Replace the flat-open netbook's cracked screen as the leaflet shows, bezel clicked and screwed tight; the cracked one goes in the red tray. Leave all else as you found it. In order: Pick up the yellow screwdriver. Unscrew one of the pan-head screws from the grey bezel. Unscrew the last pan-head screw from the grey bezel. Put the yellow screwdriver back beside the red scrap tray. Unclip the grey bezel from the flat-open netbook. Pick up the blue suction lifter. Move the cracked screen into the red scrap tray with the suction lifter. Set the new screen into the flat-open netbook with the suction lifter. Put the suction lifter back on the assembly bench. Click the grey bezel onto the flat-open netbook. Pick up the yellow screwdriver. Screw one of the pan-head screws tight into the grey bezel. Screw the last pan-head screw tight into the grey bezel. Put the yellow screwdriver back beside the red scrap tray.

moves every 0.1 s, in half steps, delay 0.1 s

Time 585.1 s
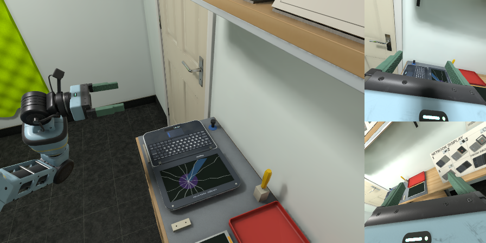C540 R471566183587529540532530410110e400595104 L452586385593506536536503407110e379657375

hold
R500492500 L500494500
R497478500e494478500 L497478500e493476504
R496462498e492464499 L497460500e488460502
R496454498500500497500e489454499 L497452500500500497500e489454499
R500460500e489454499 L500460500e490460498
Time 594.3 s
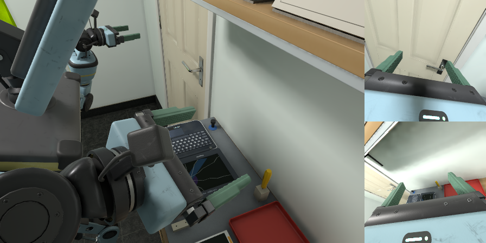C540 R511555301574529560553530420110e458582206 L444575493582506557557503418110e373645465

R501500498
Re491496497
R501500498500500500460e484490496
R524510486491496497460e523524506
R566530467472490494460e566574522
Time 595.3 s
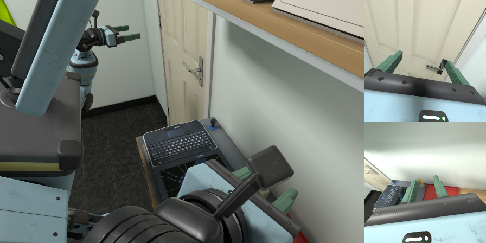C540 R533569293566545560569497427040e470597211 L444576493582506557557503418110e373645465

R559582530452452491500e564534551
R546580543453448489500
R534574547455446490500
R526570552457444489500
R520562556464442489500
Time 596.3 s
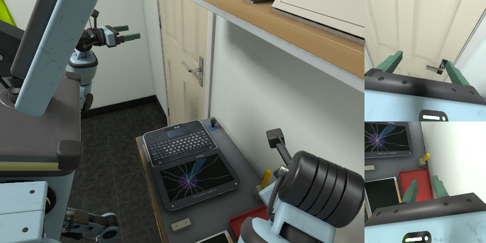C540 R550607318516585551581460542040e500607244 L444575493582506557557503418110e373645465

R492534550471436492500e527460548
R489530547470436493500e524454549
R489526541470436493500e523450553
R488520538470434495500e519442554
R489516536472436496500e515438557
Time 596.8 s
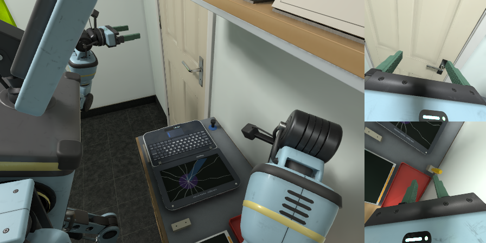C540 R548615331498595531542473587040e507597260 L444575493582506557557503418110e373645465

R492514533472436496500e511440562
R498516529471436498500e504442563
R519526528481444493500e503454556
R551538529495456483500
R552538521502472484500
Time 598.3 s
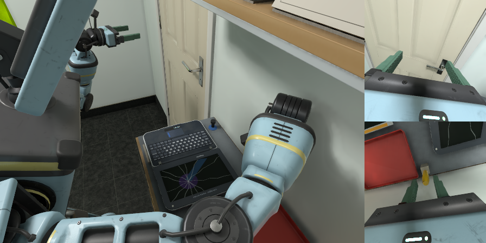C540 R556631346500600500465500594040e510585282 L444576493582506557557503418110e373645465

R501556498
R500536500
hold
hold
R500500500500500500460
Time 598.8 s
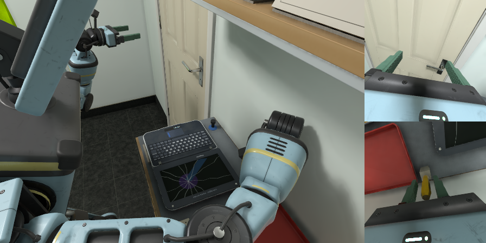C540 R556643345500600499465501594040e511591282 L444575493582506557557503418110e373645465

R500500500
hold
hold
hold
hold
R500486500
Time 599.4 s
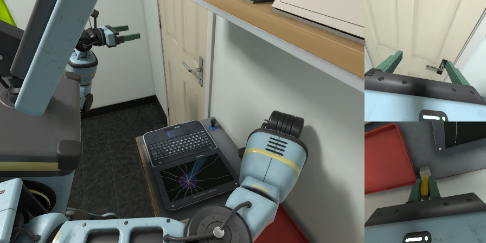C540 R556643345500600499465501594019e511591282 L444575493582506557557503418110e373645465

R500470500
R500456500
R499448502
R499444502
R496450499502506501500
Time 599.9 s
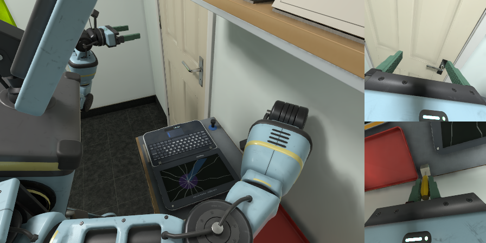C540 R556634346500600499465501594019e511586283 L444575493582506557557503418110e373645465

R480466497502538501500
R464480493502574501500
R452490491501588503500
R444494490501590503500e496494458
R440498491499588502500e495488462
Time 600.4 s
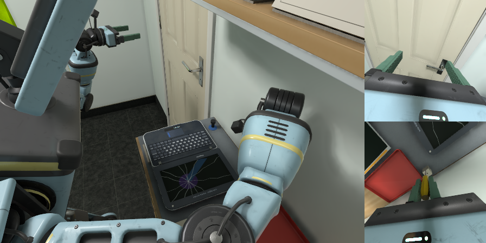C540 R549625344500600500511500599019e510583277 L444575493582506557557503418110e373645465

R433498490499586502500e491474460
R431500492501586503500e489464462
R428508488500586504500
R426506488501584503500
R422510486501584503500
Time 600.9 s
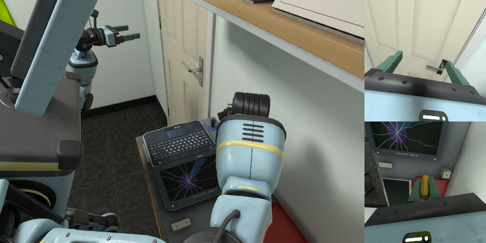C540 R531625341500600500581500559019e508577267 L444575493582506557557503418110e373645465

R419508487499588502500
R421510490499588502500e493488478
R422512491499590502500e491486484
R426510488501590503500e492488482
R428512488501590503500e493490489
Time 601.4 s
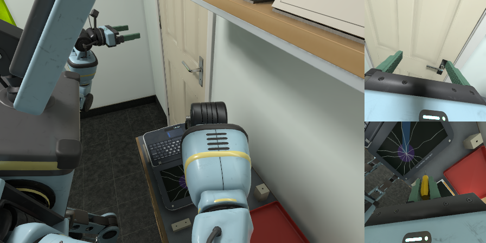C540 R509628338501600500598499481019e505575259 L444575493582506557557503418110e373645465

R433510490499590502500e496488494
R439510492499592504500e497488497
R447510493501596503500e496486500
R455510494499596502500e497486501
R468506495499602502500e497486503
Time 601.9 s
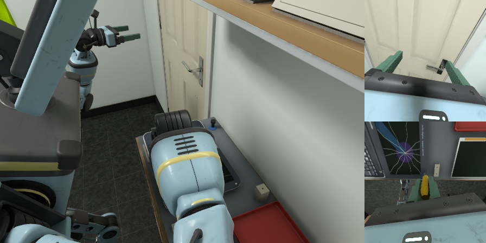C540 R493631335500600500556500417019e504572257 L444576493582506557557503418110e373645465

R478504496499598502500e497488503
R489500500499562502500
hold
R500500500500504500500
hold
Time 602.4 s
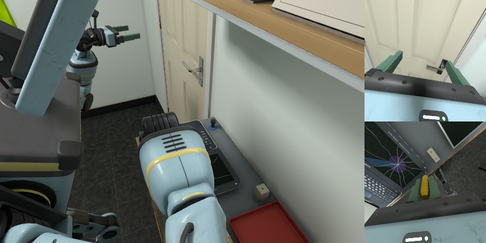C540 R486632334500600500485500401019e504569258 L444575493582506557557503418110e373645465

hold
hold
hold
R509504499500472500500
R513508499500444500500
R509510499500436500500
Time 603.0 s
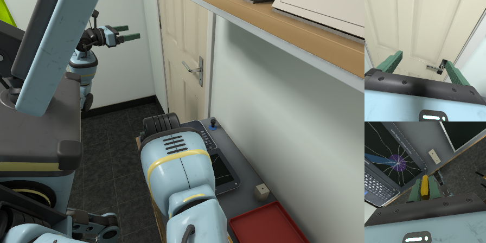C540 R488633334500600500499500400019e504570258 L444575493582506557557503418110e373645465

R504506500503440499500e500508500
R502504501503462499500
hold
hold
hold
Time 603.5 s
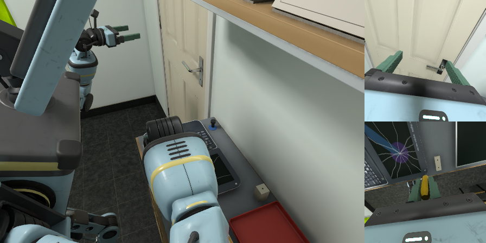C540 R488634334500600501534501406019e504573257 L444575493582506557557503418110e373645465

hold
R498500499
R498504499
R500508500
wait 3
R500502500
R499498502
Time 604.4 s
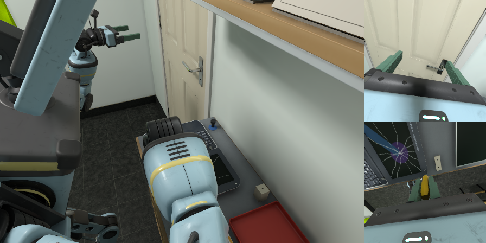C540 R488634334500600501534500406019e504573257 L444575493582506557557503418110e373645465

hold
hold
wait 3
R500504500
R500508500
hold
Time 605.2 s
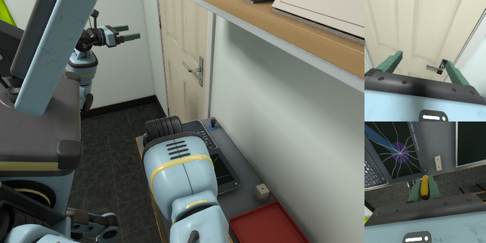C540 R488634334500600501534501406019e504573257 L444575493582506557557503418110e373645465

hold
R501502498
R501498498
hold
hold
hold
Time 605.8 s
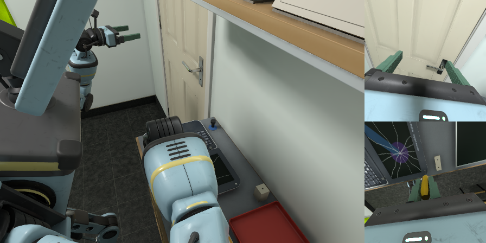C540 R488634334500600501534501406019e504573257 L444575493582506557557503418110e373645465

hold
hold
R500504500
R500508500
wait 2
R500494500
R498484499
